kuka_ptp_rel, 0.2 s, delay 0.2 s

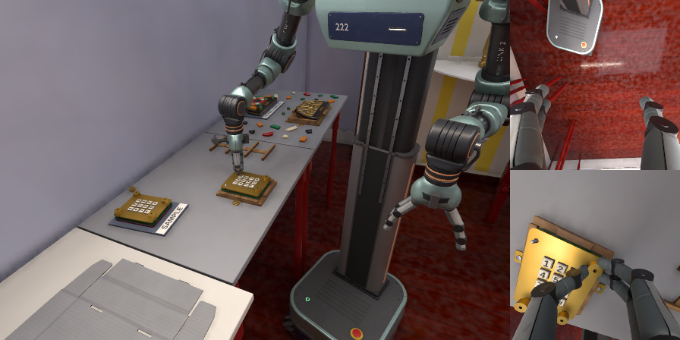R joints -31 33 111 29 -77 145, 259 -368 49, 0 0 -100, -68 -73 0, 10, tips 0 -16 145, 12 11 146, -12 10 146. L joints -28 4 128 4 -100 -75, 263 250 115, 0 0 -100, -21 98 0, 126, tips 0 75 145, 12 -74 147, -12 -74 147. Torso joints 924. Base. Camera 875 345 621, -60 -61 -53, -69 72 -6

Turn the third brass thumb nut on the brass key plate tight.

R: PTP_REL {A1 -0.01, A2 0.11, A3 0.40, A4 0.05, A5 -0.10, A6 -0.60}
R: GRIP(0.0)
R: SET_thumb({thumb_x 0.0, thumb_y -11.3, thumb_z 6.5})
R: SET_index({index_x 0.0, index_y 9.1, index_z 4.2})
R: SET_middle({middle_x 0.0, middle_y 9.1, middle_z 5.0})
